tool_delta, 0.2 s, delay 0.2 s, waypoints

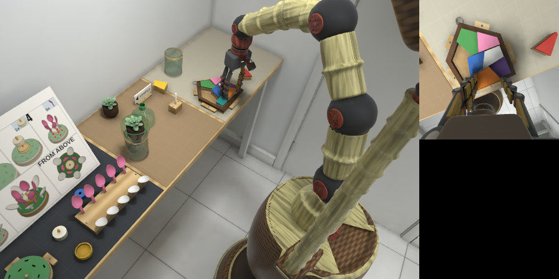R 183 888 1048, 0 100 -1, 82 1 57, 61. Camera 950, 8 76 65, 99 -10 0

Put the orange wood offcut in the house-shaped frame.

R501498512499501501491
